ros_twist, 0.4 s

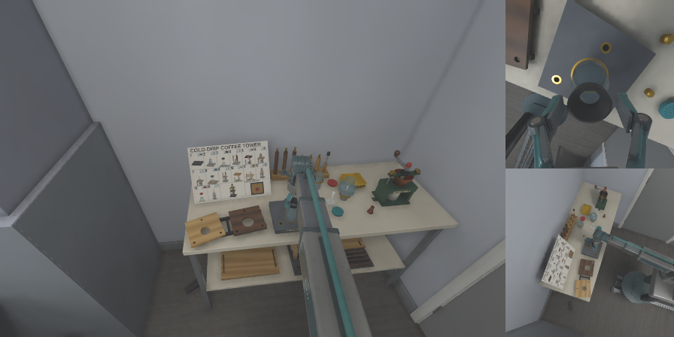R 719 -111 129, 0 0 -100, 50 -87 0, 72. Camera 40 160 921, 76 -9 -64, -11 -99 0

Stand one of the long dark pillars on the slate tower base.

twist: {linear: {x: 0.000, y: 0.000, z: 0.040}, angular: {x: 0.00, y: 0.00, z: 0.00}}
gripper: {position: 0.072}
